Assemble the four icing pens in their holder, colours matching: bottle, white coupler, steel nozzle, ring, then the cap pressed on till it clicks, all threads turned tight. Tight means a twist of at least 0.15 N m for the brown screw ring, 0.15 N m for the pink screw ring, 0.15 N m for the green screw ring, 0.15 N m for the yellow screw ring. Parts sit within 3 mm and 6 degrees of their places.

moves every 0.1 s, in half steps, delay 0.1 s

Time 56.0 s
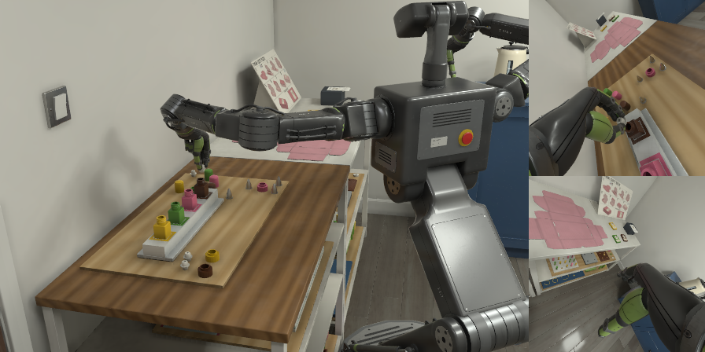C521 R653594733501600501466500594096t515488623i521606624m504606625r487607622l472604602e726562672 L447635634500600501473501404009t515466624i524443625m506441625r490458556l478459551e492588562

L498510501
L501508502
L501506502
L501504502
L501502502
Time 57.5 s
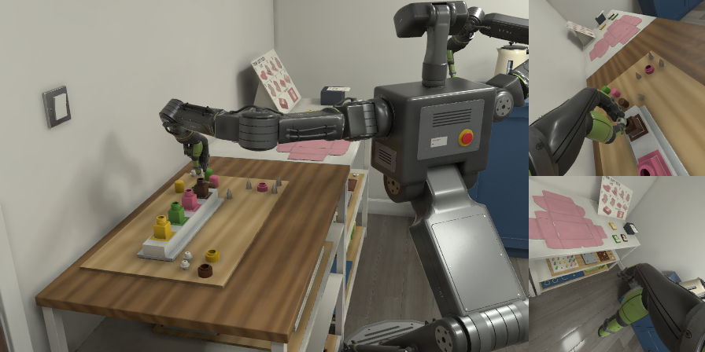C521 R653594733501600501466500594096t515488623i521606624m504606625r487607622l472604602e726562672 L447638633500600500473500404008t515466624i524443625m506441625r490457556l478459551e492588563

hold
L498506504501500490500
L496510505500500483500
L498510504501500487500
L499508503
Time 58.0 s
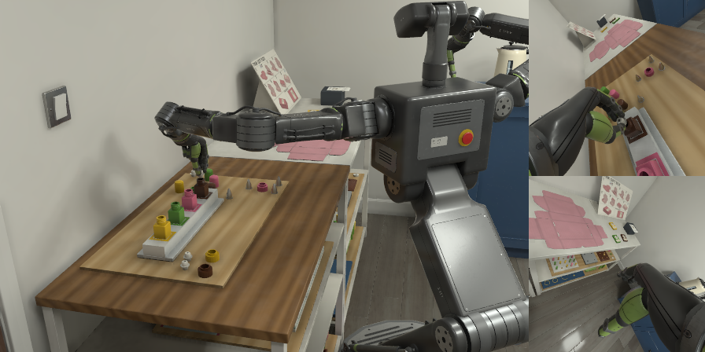C521 R653594733501600501466500594096t515488623i521606624m504606625r487607622l472604602e726562672 L446640634508600501473503404008t515466624i524443625m506441625r490457556l478459551e490589565

L501508502t500490497i499505498
L503508501
L503508501
L501506502
L501504502
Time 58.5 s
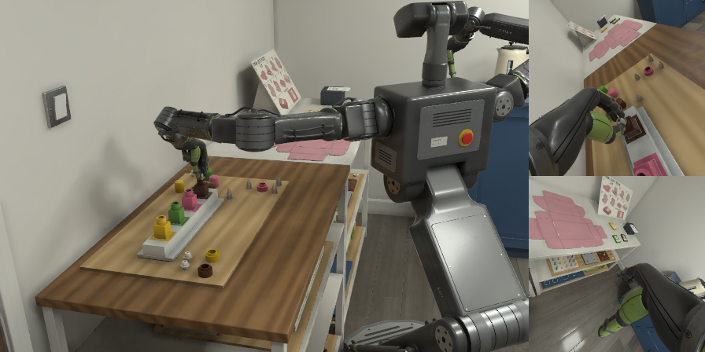C521 R653594733501600501466500594096t515488623i521606624m504606625r487607622l472604602e726562672 L446642634508600501473503404008t515466624i524443625m506441625r490457556l478459551e490590566

L501502502
L501500502
hold
hold
Lt500495498i499502499m500504498
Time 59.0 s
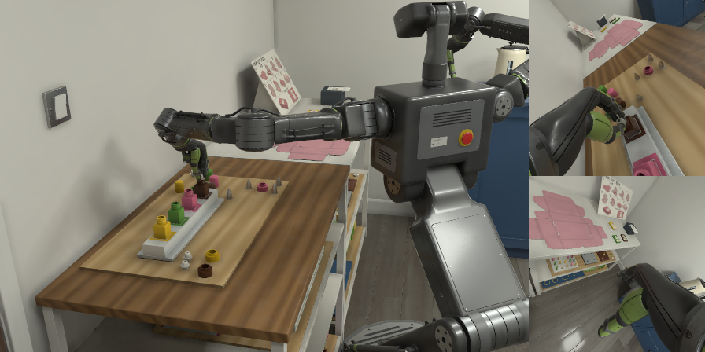C521 R653594733501600501466500594096t515488623i521606624m504606625r487607622l472604602e726562672 L446643634508600501473503404008t515466624i524443625m506441625r490457556l478459551e490590566

L501496502t500499500i500500501m500501500
Lt500502500i500498500m500498500
L501490502t500504500i500496500m500495500
L504472502t500509500i500489499m500490500r500501502l500501501
L511456509r500504503l501502505
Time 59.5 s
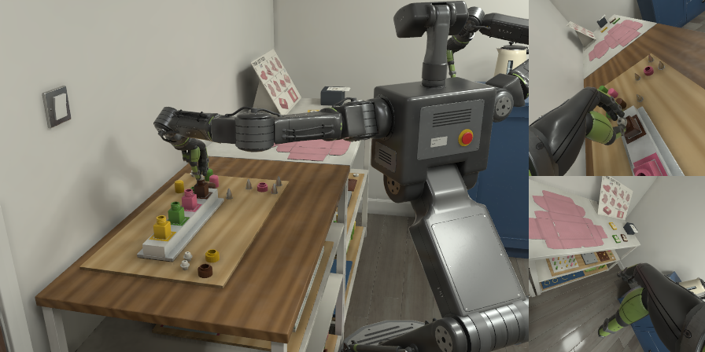C521 R653594733501600501466500594096t515488623i521606624m504606625r487607622l472604602e726562672 L446642634508600501473503404015t515469624i524440625m506438625r490457556l478459551e490590566

L531460532t500505500i500493500r500501505l500501504
L551478555499500503500t500501500r500501503l500501503
L569504570498500504500r500499505l501501504
L576526577499500506500l501501504
L579540582500500507500
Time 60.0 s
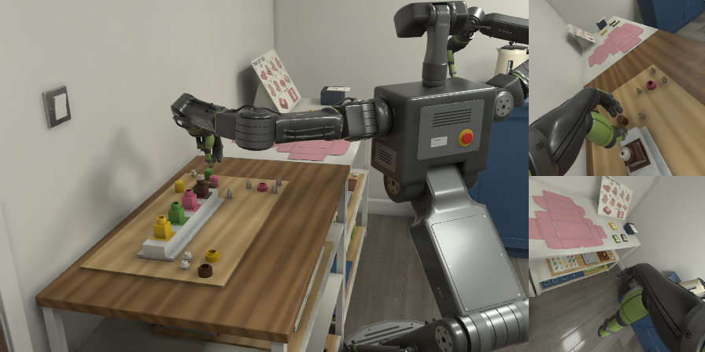C521 R653594733501600501466500594096t515488623i521606624m504606625r487607622l472604602e726562672 L458637646506600500473502404029t515475624i524431625m506431626r490459562l479461557e490589565

L578546580502500506500r500500502
L576548577501500504500l500500501
L569546570501500504500
L553538554r500501501
L536530536501500502500
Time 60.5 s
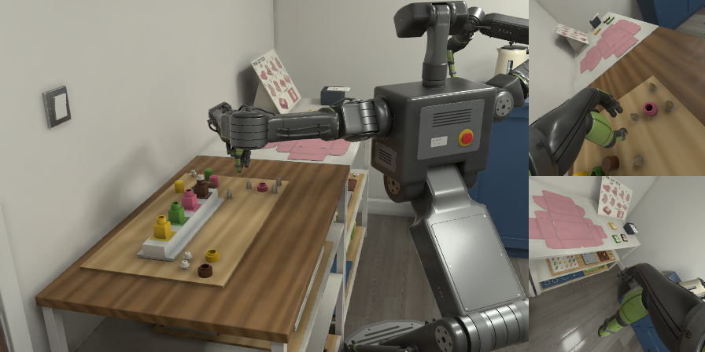C521 R653594733501600501466500594096t515488623i521606624m504606625r487607622l472604602e726562672 L477650666501600500473500404029t515475624i524431625m506431626r490459565l478461559e486591572

L521520520
L508512509
L501506502
L500502500
hold
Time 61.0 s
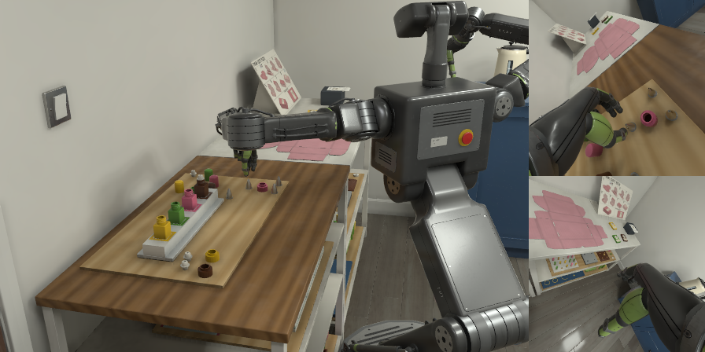C521 R653594733501600501466500594096t515488623i521606624m504606625r487607622l472604602e726562672 L481654670501600500473500404029t515475624i524431625m506431626r490460566l478461560e485593576

hold
hold
hold
hold
hold
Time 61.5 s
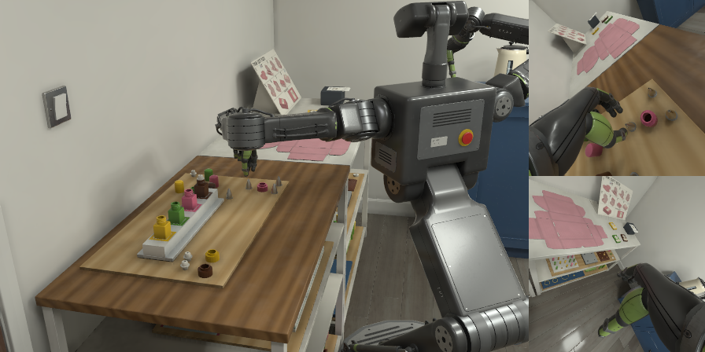C521 R653594733501600501466500594096t515488623i521606624m504606625r487607622l472604602e726562672 L481654670501600500473500404029t515475624i524431625m506431626r490460566l478461560e485593576

L500500500
hold
hold
hold
L501514497
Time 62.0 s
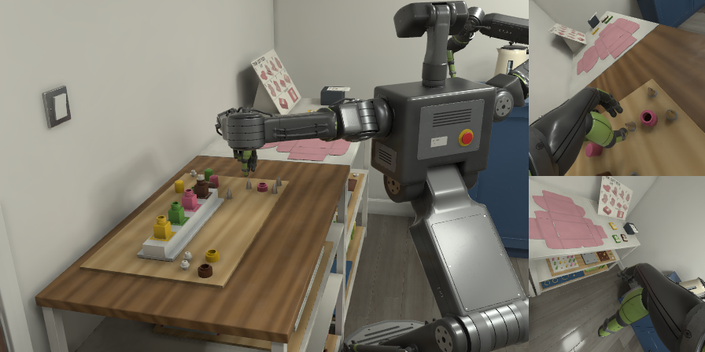C521 R653594733501600500466500594096t515488623i521606624m504606625r487607622l472604602e726562672 L481655670501600500473500404029t515475624i524431625m506431626r490460566l478461560e485593576

L501530494
L499538496
L502538499
L501532502
L500528500
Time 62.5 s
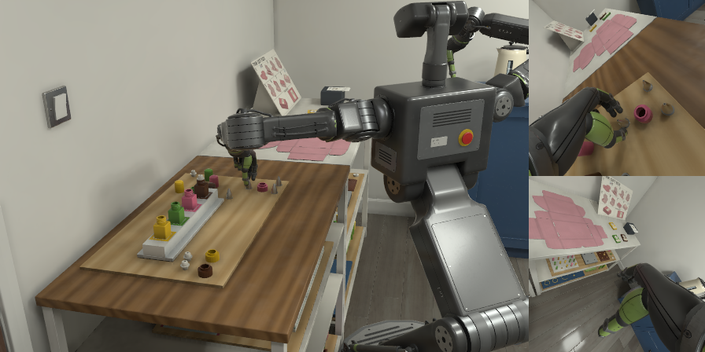C521 R653594733501600501466500594096t515488623i521606624m504606625r487607622l472604602e726562672 L481663669501600500473500404029t515475624i524431625m506431626r490460566l478461560e484593576

L502520499
L501512502
hold
hold
hold
